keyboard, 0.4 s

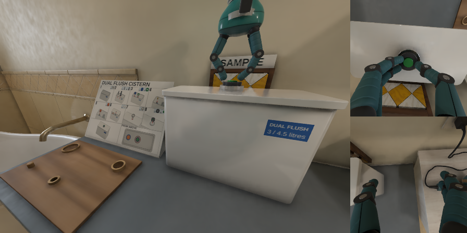R 448 -33 159, 30 81 50, 90 -7 -43, 126, tips 0 -75 145, 12 74 147, -12 74 146. L 148 1 321, 2 100 -2, -92 3 38, 25, tips 0 22 145, 12 -18 146, -12 -23 147. Base. Head 23 20. Camera 1076, 0 34 94, 100 0 0

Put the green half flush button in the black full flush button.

L> a26 r54 w28 i13 q16 l12 z35 thumb 0 17 0 index 0 -20 0 middle 0 -15 -1
